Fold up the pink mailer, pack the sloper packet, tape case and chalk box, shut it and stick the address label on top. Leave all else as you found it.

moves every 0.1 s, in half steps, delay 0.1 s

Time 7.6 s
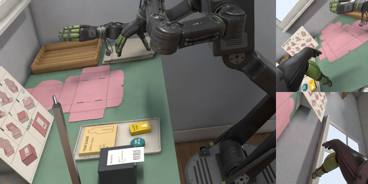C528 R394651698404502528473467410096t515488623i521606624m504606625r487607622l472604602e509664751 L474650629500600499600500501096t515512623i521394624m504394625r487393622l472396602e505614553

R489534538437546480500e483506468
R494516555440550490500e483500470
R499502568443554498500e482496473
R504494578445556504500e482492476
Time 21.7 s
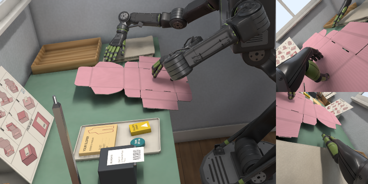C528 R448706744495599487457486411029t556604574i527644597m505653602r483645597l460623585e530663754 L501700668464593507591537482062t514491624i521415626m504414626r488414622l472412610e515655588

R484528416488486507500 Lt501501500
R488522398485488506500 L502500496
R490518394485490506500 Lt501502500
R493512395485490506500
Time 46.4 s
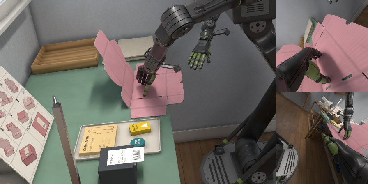C528 R551716701488597477456474414028t556604574i526641600m505653602r483645597l460623585e603631780 L478702647459591503498502400084t514502624i519403625m504404625r488403622l472404607e516607569

R492576453489508508500e566592398 L499514496t502500500i503501500
R477556460492506506500
R450526467 Li504502500
R430504478
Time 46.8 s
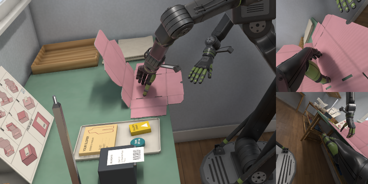C528 R548731691482593469452464419028t556604574i526641600m505653602r483645597l460623585e614650762 L478702647459591503498502400084t514502624i519403625m504404625r488403622l472404607e516607569

R427500480
R446500485 Li504503501
R475498494
hold
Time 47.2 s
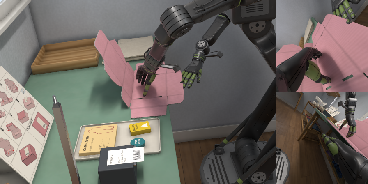C528 R535732686482593470452464419028t556604574i526641600m505653602r483645597l460623585e601655761 L478702647459591503498502400085t515503624i520403625m504404625r488403622l472404607e516607569

hold
Lt501499501
Li504503502
R499500498
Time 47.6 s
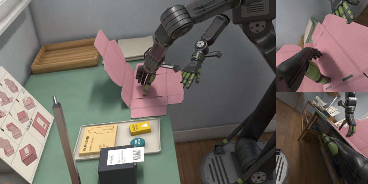C528 R534732686482593470453464419028t556604574i526641600m505653602r483645597l460623585e601655761 L478702647459591503498502400085t515503624i521404625m504404625r488403622l472404607e516607569

Lt501498500
R497500500
Li503503500
hold
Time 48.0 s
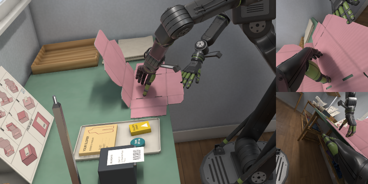C528 R534732686482593470453464419028t556604574i526641600m505653602r483645597l460623585e601655761 L478701647459591503498502400084t515502625i521404626m504404625r488403622l472404607e516607569

Li503504500
R498494501500498500500
R496470505502496499500
R494446512503490498500 Lt500498500
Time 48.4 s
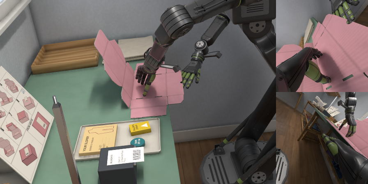C528 R534731686482593469453464419028t556604574i526641600m505653602r483645597l460623585e601655761 L478701647459591503498502400084t515503624i521403625m504404625r488403622l472404607e516607569

R493436520505482496500
R493436523508476497500
R486434518508480497500r500501499 Li503505501
R478430511508484497500
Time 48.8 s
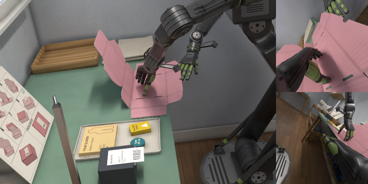C528 R533720690488595472462469413028t556604574i526641600m505653602r483645598l460622586e593646772 L478701647459591503498502400084t515503624i521404625m504404625r488403622l472404607e516607569

R466432511512482496500r499500500
R454434512518482497500r500499500
R444438509522484496500l499504496 Lt501497501i504504501
R442444509525486496500l498504495
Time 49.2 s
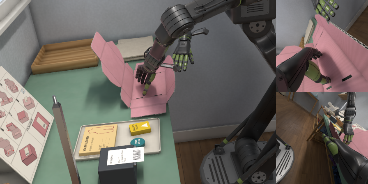C528 R527707694495598480473479406028t556604574i526641600m505653602r482645597l462620589e584641776 L478701647459591503498502400084t515503624i520404625m504404625r488403622l472404607e516607569

R442450506530490497500l497504495 Li505505501
R446458505535494496500
R447466503538496497500r500500501l495504495 Lt501498500i505506501
R450474500539496498500
